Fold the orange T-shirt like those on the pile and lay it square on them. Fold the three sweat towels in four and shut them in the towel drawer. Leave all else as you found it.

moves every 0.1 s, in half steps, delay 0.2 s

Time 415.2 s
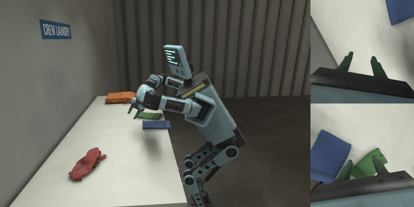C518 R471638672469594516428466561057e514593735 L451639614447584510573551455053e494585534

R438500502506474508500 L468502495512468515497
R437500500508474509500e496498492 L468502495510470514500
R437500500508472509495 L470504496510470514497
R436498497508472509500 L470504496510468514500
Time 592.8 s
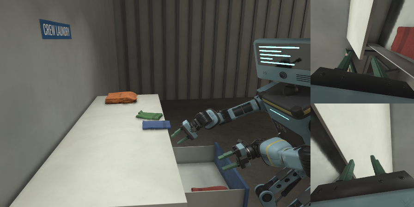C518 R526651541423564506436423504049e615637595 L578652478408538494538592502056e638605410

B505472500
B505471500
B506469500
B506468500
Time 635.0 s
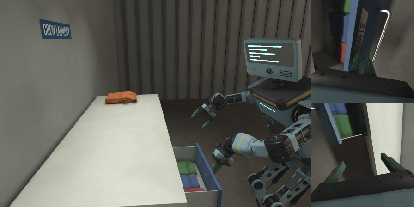C518 R572648605429571496430429496107e636631677 L577692515449586497586551505013e630617450

R495496521499500508500 L437500498500500513500
R495498520 L437500498499500510500e487500519
R496498518499500502500 L437500498499500510500e487500521
R495500515499500502500 L437500498501500511500e489504520
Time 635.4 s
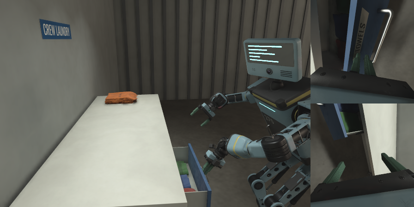C518 R571647610426567495433426496110e640631682 L564693514442581496581558505013e627618453

R495500513499500502500 L437500498501500511500
R497500514501500503500 L437502498499502510500
R497500514 L437502498499502508500
R497500509499500502500 L440500496499500508500
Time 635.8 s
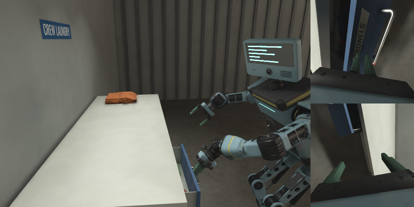C518 R570647614425566495435424496110e642630684 L550693513436577496577564505013e625619458

R497500508 L442502497499500510500
R498500506499500502500 L453502497499500508500
L469500498501500504500
L484500499
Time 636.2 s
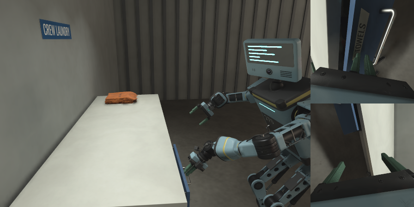C518 R570647615424565495436424496110e644629686 L538693513432573496573569504013e623622464

R500500500 L494500500499500502500e499494504
hold
hold
hold
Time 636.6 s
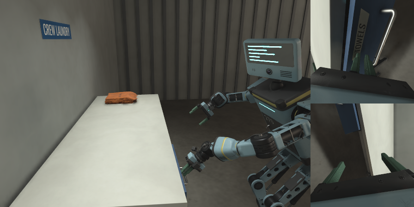C518 R570647616424564495436423496110e644629686 L536693513431572496572569504013e622621465

L496500499
L492500499
L488500498
L488500498
L488500498
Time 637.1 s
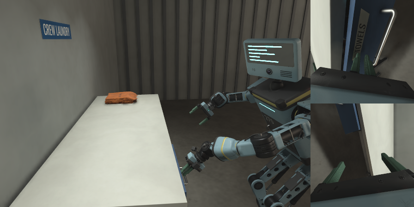C518 R570647616424564495436423496110e644629686 L535693513431572496572569504013e622621466

L488500498
L488500498
L490500499
L490500499
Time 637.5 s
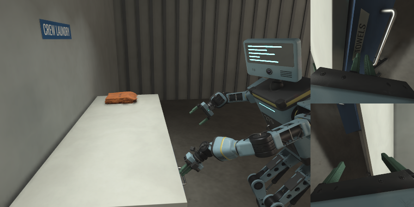C518 R570647616424564495436423496110e644629686 L533693513431572496572569504013e622621467

L488500498
L488500498
L490500499
L492500499
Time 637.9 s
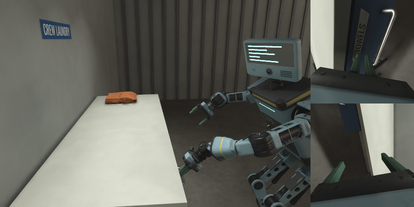C518 R570647616424564495436423496110e644629686 L531693512431572496572569504013e621622468

L492500499
L490500499
L488500498
L498502499
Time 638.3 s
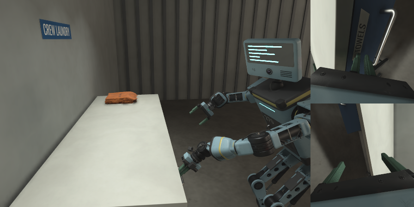C518 R570647615424564495436423496110e644629686 L530693512431572496572569504012e621622469

hold
L498500499
hold
hold
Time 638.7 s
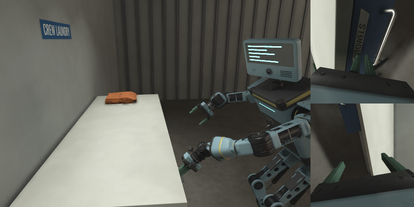C518 R570647616424564495436423496110e644629686 L530693512431572496572569504013e621622469

hold
L515490499500500500503
L535480495500500500518
L554470489499500502500
L564460486499500502520
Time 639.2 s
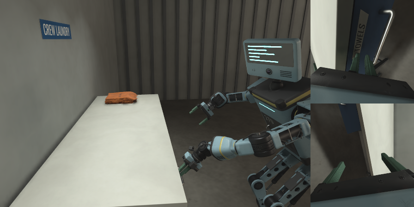C518 R569647616424564495436423496110e644629686 L534691512431572496572569504030e622620465

L565452482501500503500
L563446477501500503524e529464438
L560446472499500502500e529462445
L558444471499500502519
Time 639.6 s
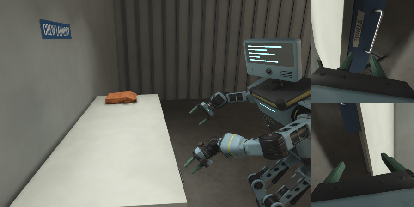C518 R570647616424564495436423496110e644629686 L548680508429570496570571504063e628614451

L556444471499500502500
L553442469499500504512
L551442467500498506500
L551440467500498506511
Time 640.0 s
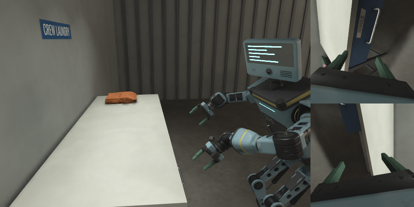C518 R570647616424564495436423496110e644629686 L560668502427568496568573504094e636608440

L550438466499500504500e546468457
L545440467499500504505e548470459
L535454472499500504500e540478469
L524468481
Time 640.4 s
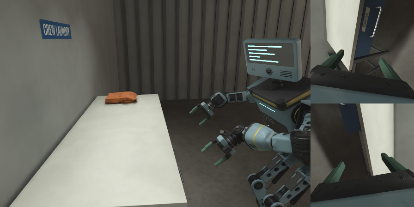C518 R570647616424564495436423496110e644629686 L571654494424565495565576504110e647602430

L510484491
L503496499500500500500
hold
hold
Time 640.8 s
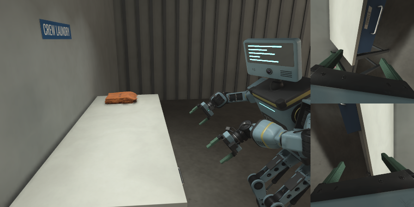C518 R570647616424564495436423496110e644629686 L575650492424564495564577504110e651600427

hold
hold
hold
hold
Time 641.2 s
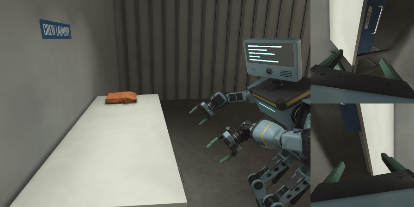C518 R570647616424564495436423496110e644629686 L575650492424564495564577504110e651600427

hold
hold
hold
hold
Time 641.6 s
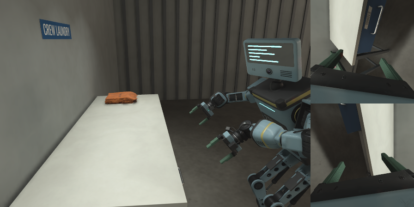C518 R570647616424564495436423496110e644629686 L575650492424564495564577504110e651600427

done
